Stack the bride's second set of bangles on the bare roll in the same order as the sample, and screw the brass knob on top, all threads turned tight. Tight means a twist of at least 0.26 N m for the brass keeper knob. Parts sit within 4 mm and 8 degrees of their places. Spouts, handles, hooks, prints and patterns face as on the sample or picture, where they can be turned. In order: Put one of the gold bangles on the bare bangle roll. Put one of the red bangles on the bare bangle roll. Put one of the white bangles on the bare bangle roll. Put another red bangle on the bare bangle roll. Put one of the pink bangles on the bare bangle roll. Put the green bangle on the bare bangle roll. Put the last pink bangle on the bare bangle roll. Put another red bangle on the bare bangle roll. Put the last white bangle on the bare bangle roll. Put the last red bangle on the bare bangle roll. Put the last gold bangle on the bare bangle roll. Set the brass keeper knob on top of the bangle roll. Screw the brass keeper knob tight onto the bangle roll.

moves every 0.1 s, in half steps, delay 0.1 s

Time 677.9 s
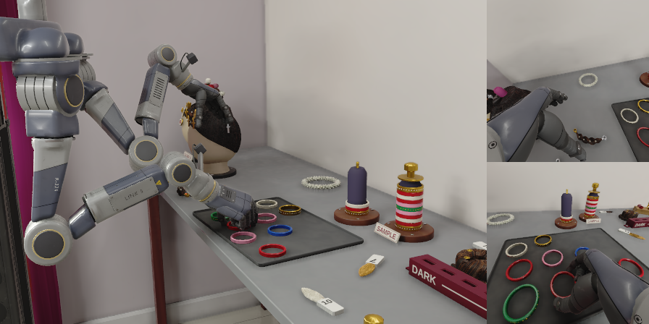C514 R489613555508584554599500485038t516508625i515578626m506543574r490540566l479539559e391600502 L471562636522594474424500435096t515512623i521394624m504394625r487393622l472396602e426578594

R528446505500502500500t500506500i500496500m500500497l500500497
R558438510t501505500m500500497r500500497
R577438512500502500500e584474654
R589442513500504500500
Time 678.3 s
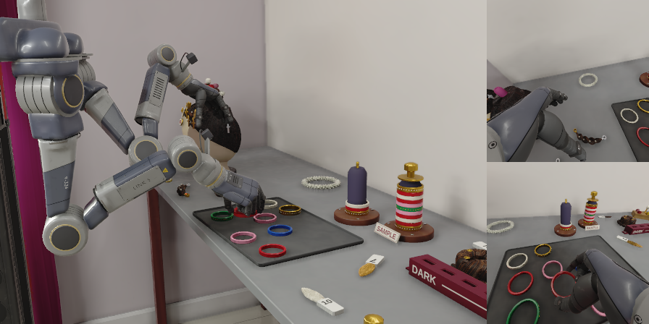C514 R495603556508584554599500484037t515509625i515579625m506543570r490540563l479539556e397600522 L471562636522594474424500435096t515512623i521394624m504394625r487393622l472396602e426578594

R594444513499506498500
R592444514r499501499l500501499
R591444512500504500500
R592446514500506500500
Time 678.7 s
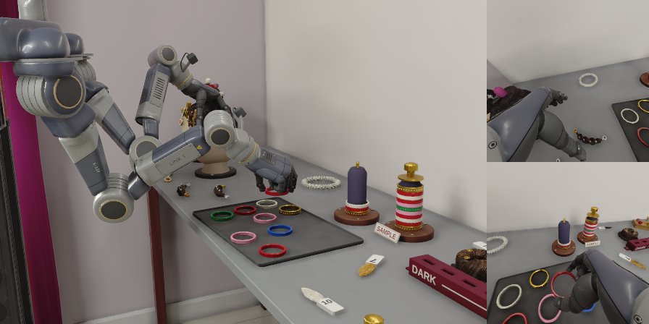C514 R515591559510584553598500482037t516509625i515579626m506543569r490540561l479540556e418590544 L471562636522594474424500434096t515512623i521394624m504394625r487393622l472396602e426578594

R593446515501506497500
R593448515501506497500
R595456514499506498500
R599466514499506498500e572428502
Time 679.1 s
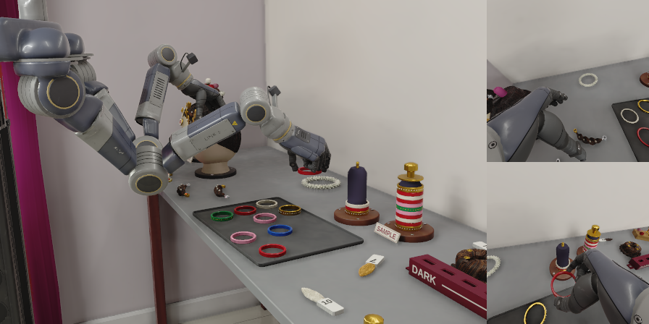C514 R536580562511584553598501479037t516509625i515579626m506543569r490541561l478541555e437576550 L471562636522594474424500435096t515512623i521394624m504394625r487393622l472396602e426578594

R600480516502506499500
R595492516
R573500513501504497500
R546500509
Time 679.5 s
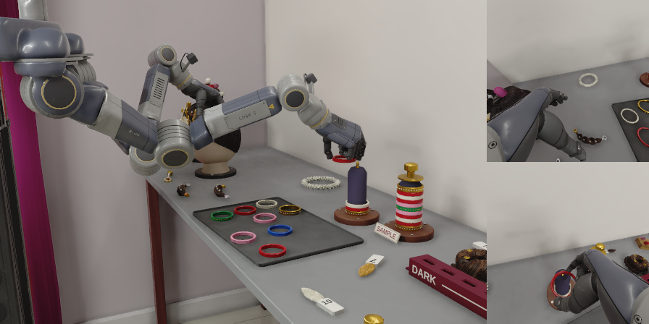C514 R558575565512584552597501476037t516509625i515579626m506543569r490541561l478541555e452560548 L471562636522594474424500435096t515512623i521394624m504394625r487393622l472396602e426578594

R520500507
hold
hold
hold
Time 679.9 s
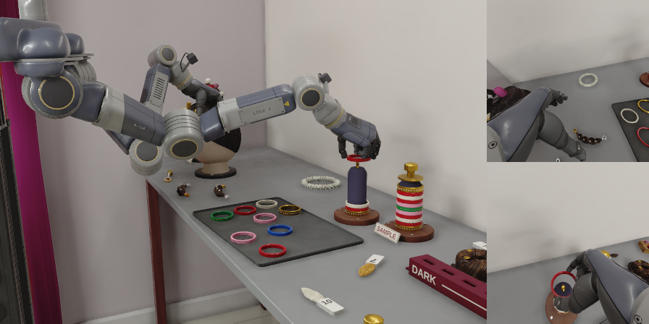C514 R564575566514584552597500475037t516509625i515579626m506543569r490541561l478541555e456556546 L471562636522594474424500435096t515512623i521394624m504394625r487393622l472396602e426578594

R498500501
R498502501
R497508499
R496518500
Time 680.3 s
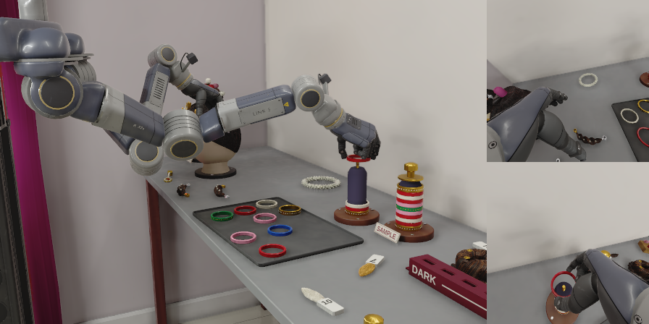C514 R564575566514584552597500474037t516509625i515579626m506543569r490541561l478541555e456556546 L471562636522594474424500435096t515512623i521394624m504394625r487393622l472396602e426578594

R496532500
R498546501
R498550501
R497550499
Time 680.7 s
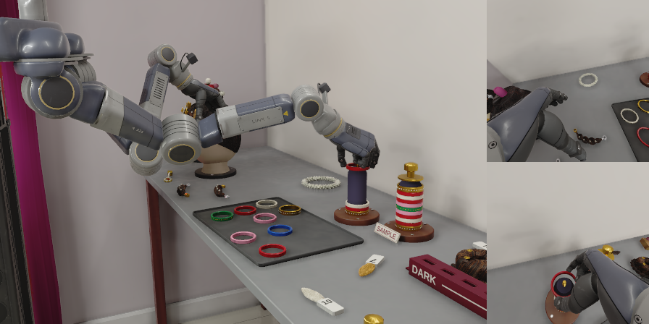C514 R564582566514584552597500475037t516509625i515579626m506543569r490541561l478541555e455559545 L471562636522594474424500435096t515512623i521394624m504394625r487393622l472396602e426578594

R497552499
R497554499
R497552499
R498550501
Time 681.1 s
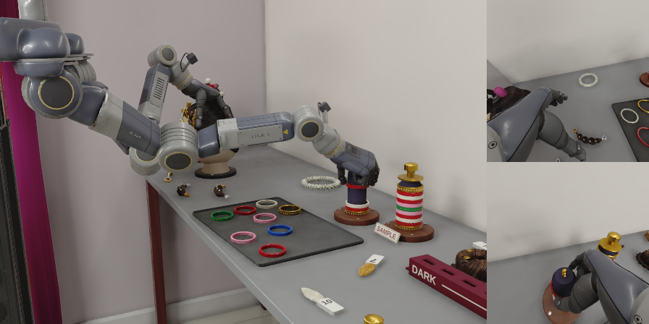C514 R564594566514584552597500474037t516509625i515578626m506544568r490541561l478541555e454563543 L471562636522594474424500435096t515512623i521394624m504394625r487393622l472396602e426578594

R498536501
R498520501t499504500i500497500
R496510497t500501500i500499500
R495504496t500499500i500501500
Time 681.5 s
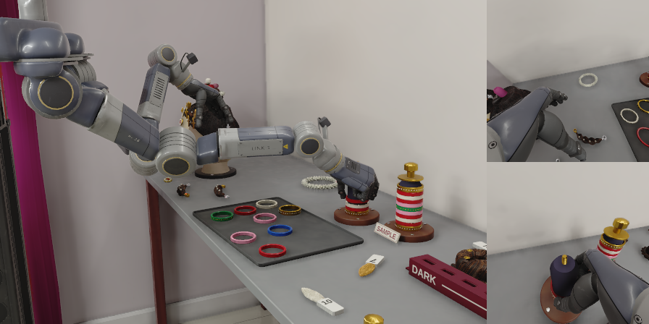C514 R564602566514584553597500475037t516509625i515578626m506543568r490541561l478541555e453565542 L471562636522594474424500435096t515512623i521394624m504394625r487393622l472396602e426578594

Rt500498500i500502500
Rt500497500i500503500
Rt500496500i500504500
Ri500507500m500500502r500500502l500500502
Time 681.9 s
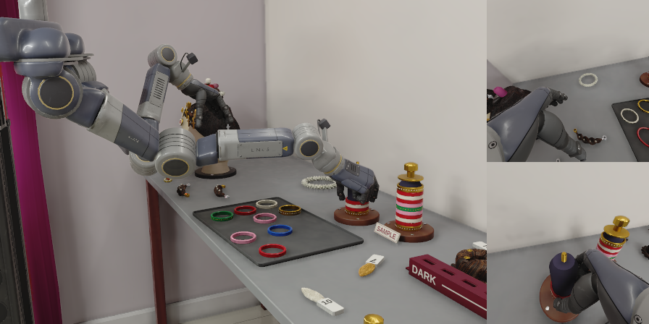C514 R564603566514584552597500475041t516506625i515581626m506543569r490541561l478541555e453566542 L471562636522594474424500435096t515512623i521394624m504394625r487393622l472396602e426578594

Rt499500500m500500504l501499503
Rt499502500m500500504r500501503
R495496491m500500503r500500502l501499503
R491494475m500500502r500500502
